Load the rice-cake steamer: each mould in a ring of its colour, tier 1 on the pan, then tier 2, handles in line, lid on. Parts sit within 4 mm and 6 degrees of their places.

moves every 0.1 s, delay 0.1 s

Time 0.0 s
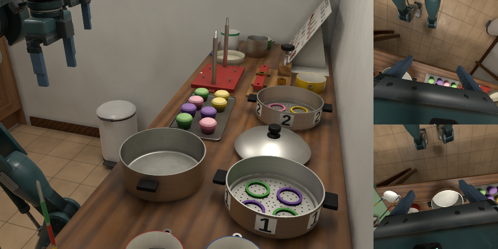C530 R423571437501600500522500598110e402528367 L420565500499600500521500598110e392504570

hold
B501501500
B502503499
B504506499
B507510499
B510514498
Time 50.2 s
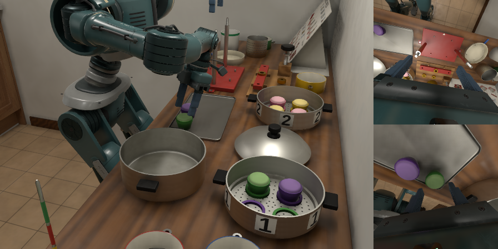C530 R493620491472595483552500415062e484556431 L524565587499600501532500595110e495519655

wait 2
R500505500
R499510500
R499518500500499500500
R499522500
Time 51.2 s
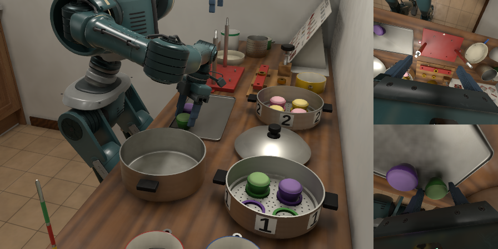C530 R493630491473595483553500415062e484561432 L524565587499600500532500595110e495519655

R500500500500500499500
R500500500500500499487
hold
hold
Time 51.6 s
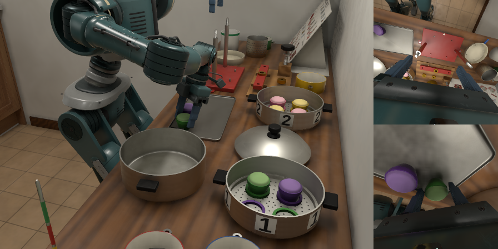C530 R493631491473595483553500415056e484561432 L524565587499600500532500595110e495519655

hold
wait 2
R500496500
R501492498500499500500
R505485491500496500500
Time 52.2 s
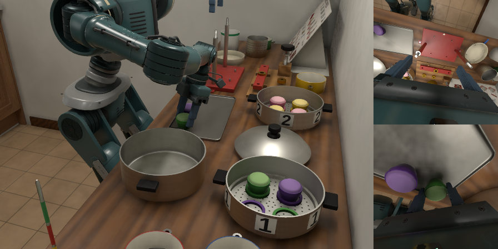C530 R493630491473595483553500415052e484561432 L524565587499600500532500595110e495519655

R510478483500493501500
R517470471500490500500
R523467461500486500500
R528470451500482500500
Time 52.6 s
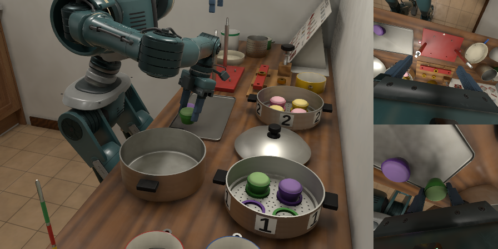C530 R498620482476595481562500422052e478553426 L524565587499600500532500595110e495519655

R532476445499479501500
R533485441499478501500
R533492441499478500500
R533497441500478500500
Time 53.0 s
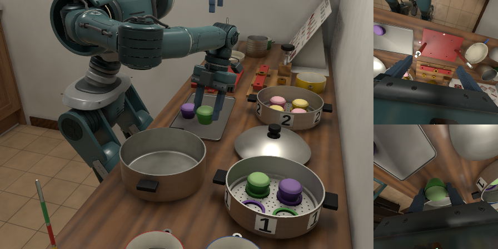C530 R511611459482595474583500444052e469548419 L524565587499600500532500595110e495519655

R533500442500477500500
R534501441500477500500e488497493
R534501442499477500500e493498496
R534502442499477500500e496498498
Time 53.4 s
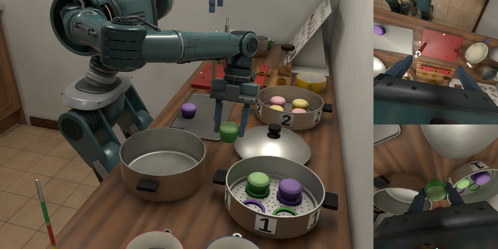C530 R524610434491595470596501473052e464548416 L524565587499600500532500595110e495519655

R533503442500477500500e499503499
R534503442500478499500e503505501
R533504444500478499500e508504504
R530503450499480500500e510506506
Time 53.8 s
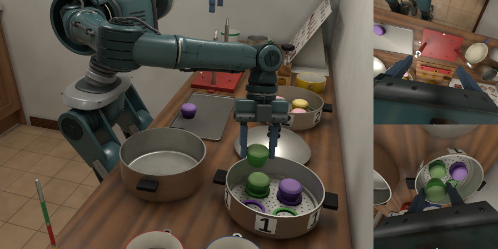C530 R536611412500595469600500500052e464548416 L524565587499600500532500595110e495519655

R526501458499483500500e513505508
R520502469500487499500
R514502479500491499500
R508501490499495500500
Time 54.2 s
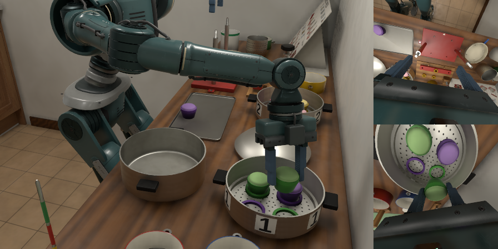C530 R547612392508595470597500526052e469551419 L524565587499600500532500595110e495519655

R504501497499498500500
hold
hold
R500500501
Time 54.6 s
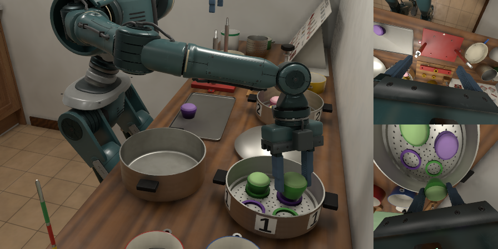C530 R548612391509595469596500529052e470551420 L524565587499600500532500595110e495519655

hold
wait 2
R500507500
R500515500
R499527501
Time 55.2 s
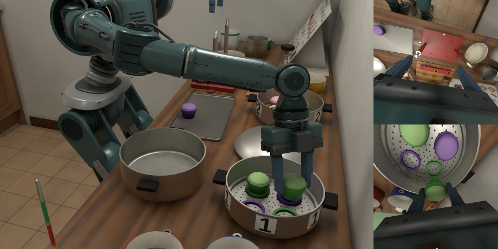C530 R548615391509595469596500529052e470552420 L524565587499600501532500595110e495519655

R499533501
R499532501
R500525501
R500518501
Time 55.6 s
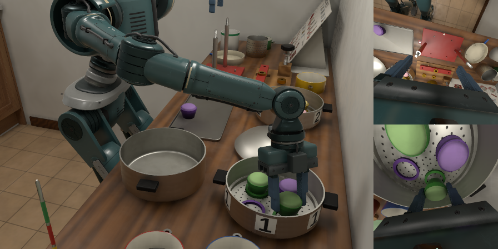C530 R548628391509595469596500529052e472558421 L524565587499600501532500595110e495519655

R500511500500501500511
R500505500
hold
hold
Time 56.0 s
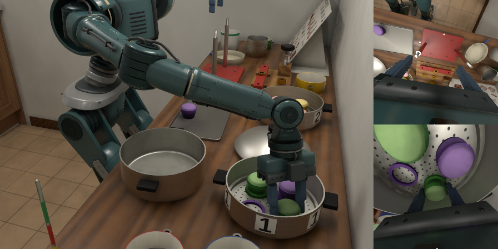C530 R548630391509595469596500528052e472560422 L524565587499600500532500595110e495519655

hold
R500500500
hold
hold
R500491500
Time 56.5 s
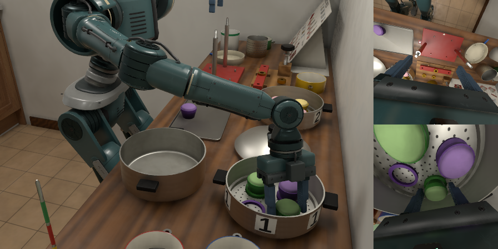C530 R548630391509595469596500528063e472560422 L524565587499600500532500595110e495519655

R500481500
R499469502
R497466507501502500500
R492473519502506500500
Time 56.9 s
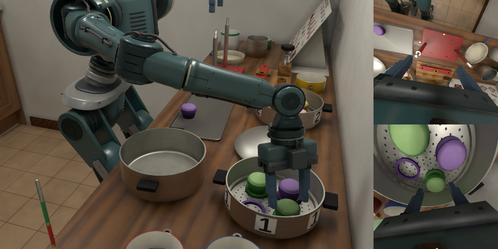C530 R548621392509595469596500528063e471556420 L524565587499600501532500595110e495519655

R486486533503511500500
R479496546504515500500
R474500555504518501500
R472500560505519501500
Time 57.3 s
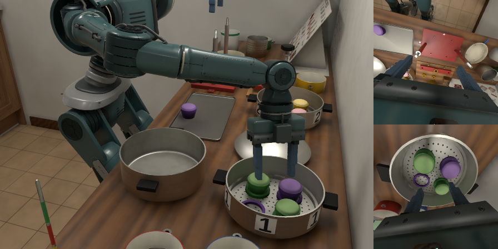C530 R539616410503596473600499507063e465551417 L524565587499600501532500595110e495519655

R473500562505520500500
R472501562505520499500e496497498
R472502562505520499500
R472502562506520499500
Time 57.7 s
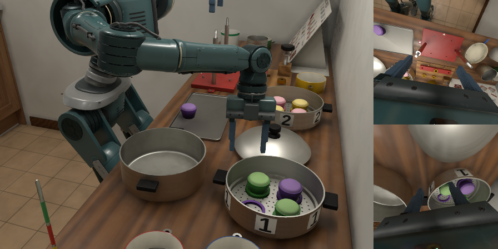C530 R528616436497598480598498479063e464550416 L524565587499600501532500595110e495519655

R472503563506520499500
R472504563506520499500
R473505563505520498500
R473506563505520497500e516503511
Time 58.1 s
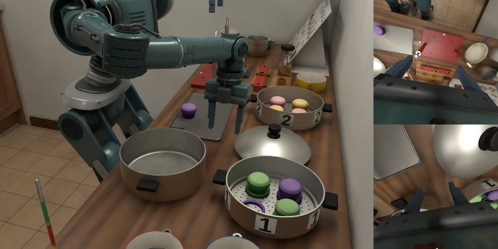C530 R518617459495599487589499455063e465552417 L524565587499600501532500595110e495519655

R473506562505520497500
R473505561505520497500
R473505562504519497500
R473504560504519497500
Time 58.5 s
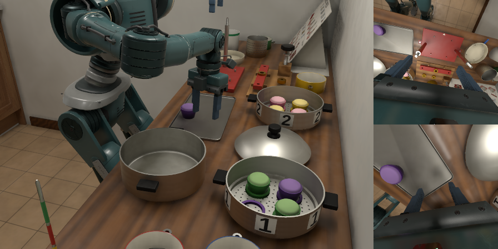C530 R506620488497600495571498429063e476555424 L524565587499600501532500595110e495519655

R475504556504518497500
R480503545503515497500
R486501532502511498500
R493501517
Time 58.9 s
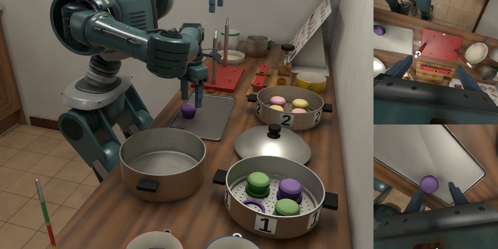C530 R497621508501600499554498416063e487559435 L524565587499600501532500595110e495519655

R497500506501502500500
hold
hold
hold
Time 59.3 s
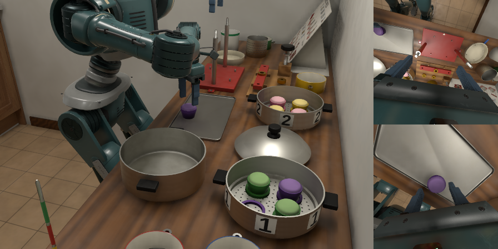C530 R497621509501600499552499415063e488559436 L524565587499600501532500595110e495519655

R500510499
R500520499e499508499
R500524499
R500522499500500501500
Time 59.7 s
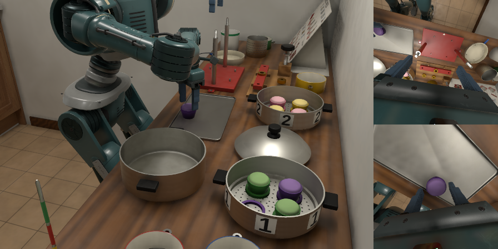C530 R497626509501600499552499415063e487561436 L524565587499600500532500595110e495519655

R500514499
hold
hold
R500500500500500500487
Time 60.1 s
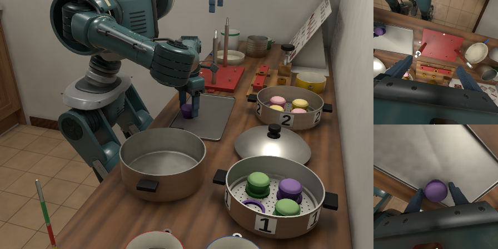C530 R497631509500600500552500415063e487564436 L524565587499600500532500595110e495519655

hold
hold
hold
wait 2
R500496500
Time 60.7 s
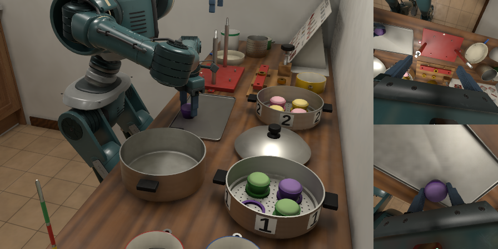C530 R497631509500600500552500415052e487564436 L524565587499600500532500595110e495519655

R501492498
R504485490
R507478480500499500500
R511471466
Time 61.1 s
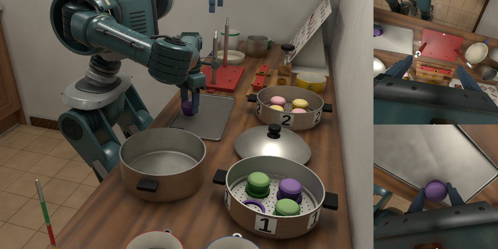C530 R498625505500600500553500415052e484560432 L524565587499600500532500595110e495519655

R515467454500499500500
R518470445500499500500
R520476439500499500500
R521484436500499500500
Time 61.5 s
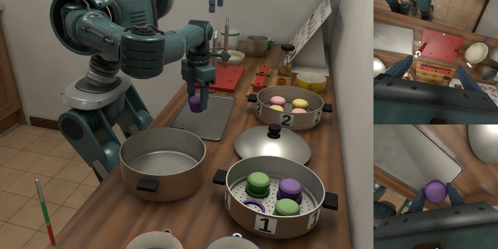C530 R505613483500600500554500416052e468553418 L524565587499600500532500595110e495519655

R520491436499498500500
R520497436499498500500e468496485
R520500437499498500500e474497489
R520502437
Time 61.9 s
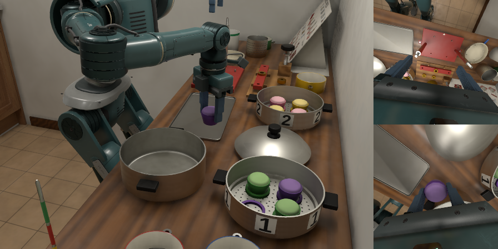C530 R512610459500600500556500417052e456551412 L524565587499600500532500595110e495519655

R520502436499498500500
R520502437
R519502437500498500500
R519503437
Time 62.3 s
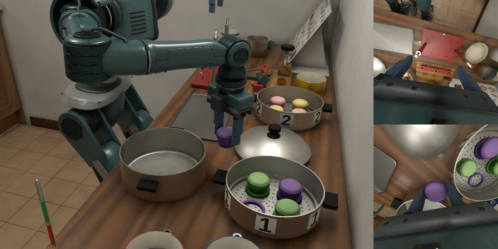C530 R520611432500600500557500418052e449552410 L524565587499600500532500595110e495519655

R520503438499498500500
R519503444
R517502451499499500500
R512501464499499500500
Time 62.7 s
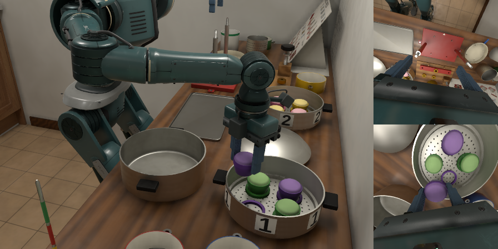C530 R527612407500600501559500419052e452553411 L524565587499600500532500595110e495519655

R509501476
R506501489
R503500496
R501500500
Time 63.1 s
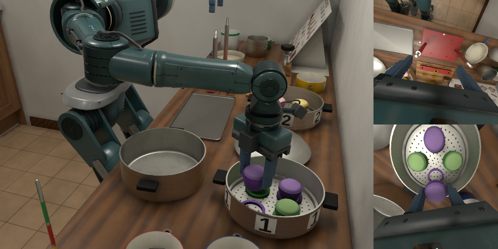C530 R530612398500600500560500420052e457554413 L524565587499600501532500595110e495519655

hold
hold
R500500500
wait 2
R500507500
R500516500
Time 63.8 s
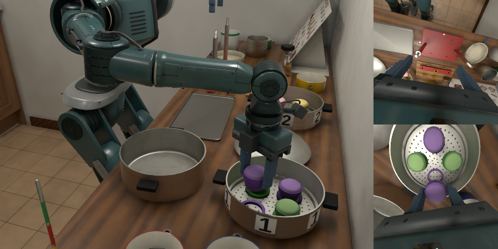C530 R530612398500600500560499420052e457554413 L524565587499600501532500595110e495519655

R500527501
R501533501e504510502
R501531501e505508503
R501525500
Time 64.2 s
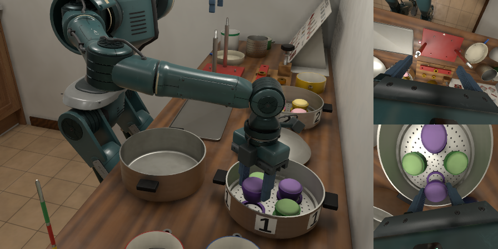C530 R531622398500600500560500420052e458557413 L524565587499600501532500595110e495519655

R500517501
R500511501500500500511
R500504500
R500501500
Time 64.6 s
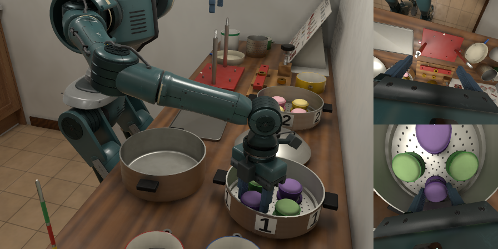C530 R531630398500600500560500420058e460560414 L524565587499600501532500595110e495518655

hold
hold
hold
R500494500
R500487500
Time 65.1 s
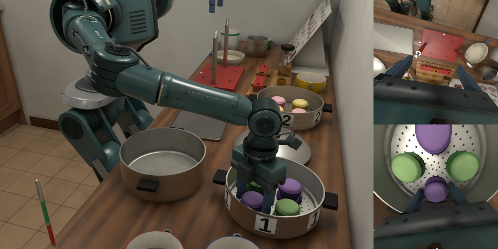C530 R531630398500600500560500420063e460560414 L524565587499600501532500595110e495518655

R500476500
R500469502500499500460
R498469512500498500460
R494476524500497500460
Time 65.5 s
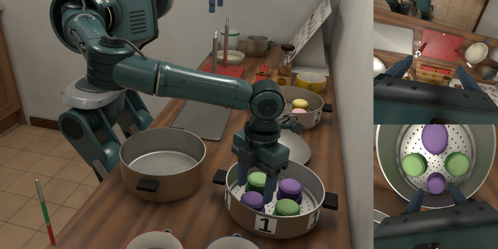C530 R531618400501600500561499421053e457555413 L524565587499600501532500595110e495518655

R490487539500495500465
R488495549501494500500
R489499545501494500500
R492500533501496500500
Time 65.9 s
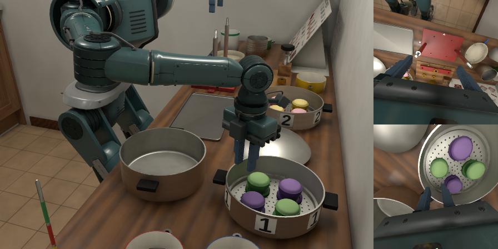C530 R526615418501600500567499426018e452554411 L524565587499600501532500595110e495518655

R496500518
R498501507
hold
hold
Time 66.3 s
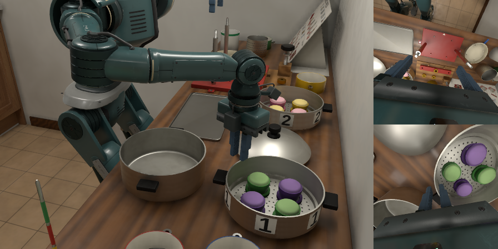C530 R525615423501600500568500427018e452554411 L524565587499600501532500595110e495518655

R500500500
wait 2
R500506500500499500500
R500514500
R499526500
R499533500
